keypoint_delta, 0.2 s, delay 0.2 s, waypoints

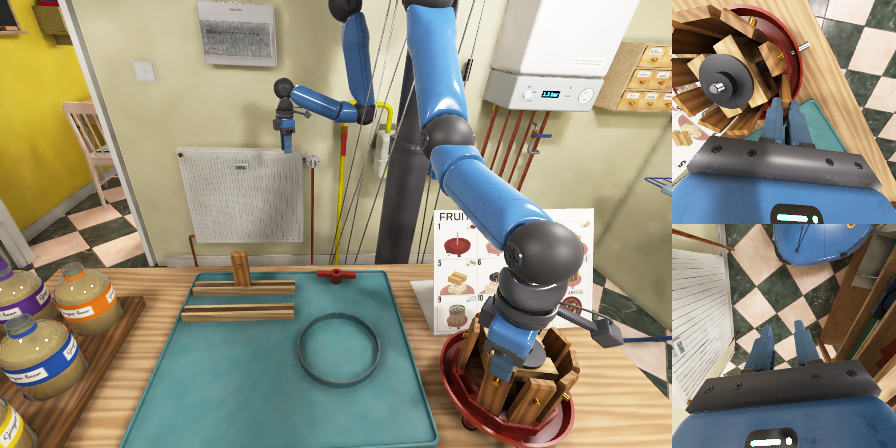R -180 417 1226, 0 100 0, 41 0 -91, 30. L 278 431 295, 13 99 2, -67 10 -74, 11. Base. Camera 617, 2 53 85, 100 -5 0

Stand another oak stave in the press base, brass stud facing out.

R500499501 L503501501500499507486502491 B500500500
